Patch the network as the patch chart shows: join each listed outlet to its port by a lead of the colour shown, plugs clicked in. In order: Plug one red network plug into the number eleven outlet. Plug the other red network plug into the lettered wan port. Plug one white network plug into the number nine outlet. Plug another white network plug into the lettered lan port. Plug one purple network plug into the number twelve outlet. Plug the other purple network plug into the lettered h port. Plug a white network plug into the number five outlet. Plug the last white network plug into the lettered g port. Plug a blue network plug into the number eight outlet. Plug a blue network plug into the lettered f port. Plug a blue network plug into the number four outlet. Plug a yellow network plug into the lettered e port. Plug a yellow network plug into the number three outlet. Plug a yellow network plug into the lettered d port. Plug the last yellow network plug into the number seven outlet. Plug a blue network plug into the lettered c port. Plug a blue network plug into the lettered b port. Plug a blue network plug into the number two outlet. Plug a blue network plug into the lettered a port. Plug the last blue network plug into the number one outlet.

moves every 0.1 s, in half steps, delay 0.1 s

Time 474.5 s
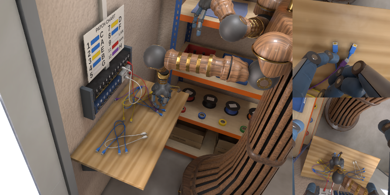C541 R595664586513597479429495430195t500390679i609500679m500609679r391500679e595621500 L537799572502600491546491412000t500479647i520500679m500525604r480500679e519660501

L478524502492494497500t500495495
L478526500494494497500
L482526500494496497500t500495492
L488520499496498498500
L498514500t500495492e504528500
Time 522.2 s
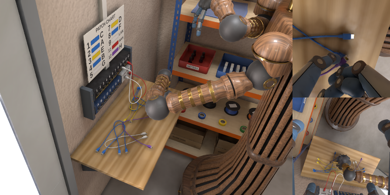C541 R595664586513597480429495430195t500390679i609500679m500609679r391500679e595621500 L538800560502600500588498547000t500479647i516500682m500525604r488499680e523699461

L502508500
hold
hold
hold
L504498504
L506498503
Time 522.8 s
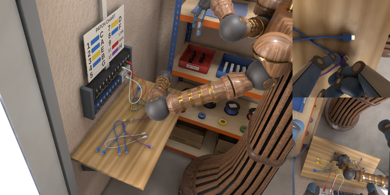C541 R595664586513597480429495430195t500390679i609500679m500609679r391500679e595621500 L538802560502600501588498547000t500479647i516500682m500524605r488499680e524700461

L506500503
L506504503
L504504502
hold
L502500500
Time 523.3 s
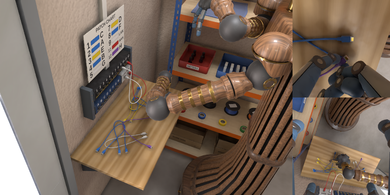C541 R595664586513597479429495430195t500390679i609500679m500609679r391500679e594621500 L539803560502600501588498547000t500479647i516500682m500524605r488499680e524701462

hold
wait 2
Li508500501r496500500
Lr492500501
Lt500495495i508499501
Li506499500r495500501
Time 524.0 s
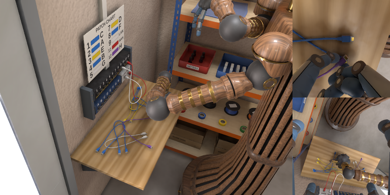C541 R595664586513597480429495430195t500390679i609500679m500609679r391500679e594621500 L539803560502600501588498547000t500479647i519500683m500524604r488500679e524701462

Lt500495496i499500498r500500499
Lt500495495i495500497
Lt500495492i493501497
Lt500495492i495500497
Lt500495492
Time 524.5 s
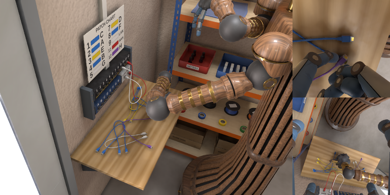C541 R595664586513597480429495430195t500390679i609500679m500609679r391500679e594621500 L539803560502600501588498547000t500479648i520500681m500524605r483499679e524701462

Lt500495492
Lt500495493
Lt500495494
Lt500495495
L502500502503498494500t500495495
L500502500507498487500t500495496
L498502498511498483500
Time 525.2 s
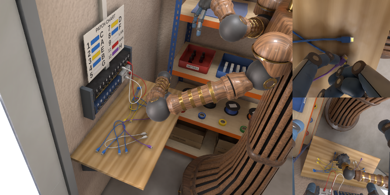C541 R595664586513597479429495430195t500390679i609500679m500609679r391500679e594621500 L539803560505600503588494548000t500479648i517500679m500525604r483499679e524701461

L498502498514500479500
L496504498514500475500t500495491e519528462
L496504498514498475500t500495492
L496504498514498475500t500495492
L496504498514498475500
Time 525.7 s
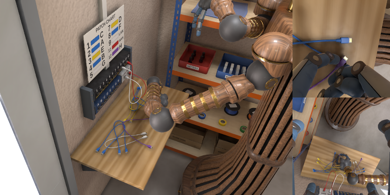C541 R595664586513597480429495430195t500390679i609500679m500609679r391500679e594621500 L538804560526595515583470547000t500479646i517500679m500524604r483499679e528707451

L498504500516498475500t500495494
L496504498516498475500
L498506498514498475500t500495495
L498504498514498475500t500495495
L500504498510498481500t500495496r499500499
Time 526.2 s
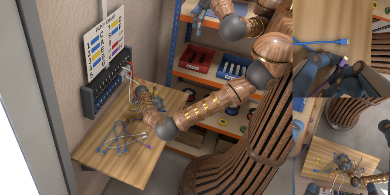C541 R595664586513597480429495430195t500390679i609500679m500609679r391500679e594621500 L538806560548583528572444542000t500479647i517500679m500525604r483500679e534715446

L500504500507500487500t500495495
L502502502505500493500t500495492r498500500
hold
L502500500t500495492r498499502
L502500500498500500500r498498502
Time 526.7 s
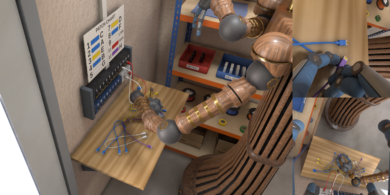C541 R595664586513597479429495430195t500390679i609500679m500609679r391500679e594621500 L538806560555576533566436539000t500479646i517500679m500524605r483501678e537719445

Lr500497502
Lt500495494i492500499r502498501
Lt500495495r508497499
Lt500495496i492500499r508496499
Lt500495496i492500499r508495499
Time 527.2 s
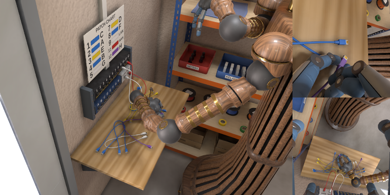C541 R595664586513597480429495430195t500390679i609500679m500609679r391500679e594621500 L537806560555577532566436539000t500479647i514500680m500525604r485501680e537719446

Li492501499r508494499
Lt500495491r508493498
Lt500495492i487501495r512492495
Lt500495492i485500492r515491492
Lr513490493
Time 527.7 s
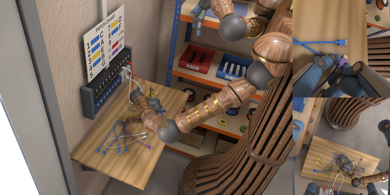C541 R595664586513597480429495430195t500390679i609500679m500609679r391500679e594621500 L537805560556576533566436539000t500479646i515501683m500524604r487501682e537719446

Lr511490494
Lt500495495r509489494
Lr508489495
Lt500495495r507489495
Lt500495496r509489494
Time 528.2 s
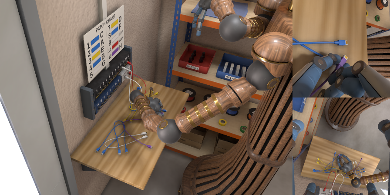C541 R595664586513597480429495430195t500390679i609500679m500609679r391500679e594621500 L537805560556576533566435539000t500479648i514500682m500525604r486500681e537719446

Lt500495495r511489493
L502500500t500495492r514490492
L502496500t500495492r517490490
L502486502t500495492r517492490
L504474502r517496490
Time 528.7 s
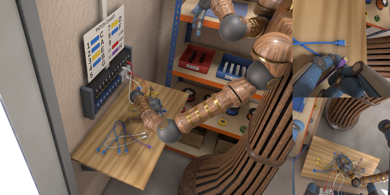C541 R595664586513597480429495430195t500390679i609500679m500609679r391500679e594621500 L538804560556576532566436539000t500479646i514500682m500524605r486495681e537719446

L504466502r517506491
L504466502r516512491
L504472502t500495495r515512491
L504480502r515512491
hold
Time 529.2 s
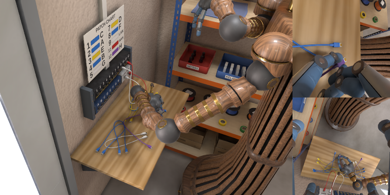C541 R595664586513597480429495430195t500390679i609500679m500609679r391500679e594621500 L538797560555577533566436539000t500479647i515506682m500525604r490496679e535715443

L502496502
hold
Lt500495492r494498504
hold
Lt500495493
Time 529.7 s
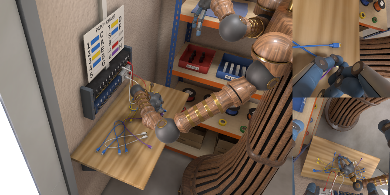C541 R595664586513597479429495430195t500390679i609500679m500609679r391500679e594621500 L538796560555577533566436539000t500479646i509502679m500524605r493501677e535715443

L504500502
Lt500495495r502500499
Lt500495495
L502500500t500495496
hold
hold
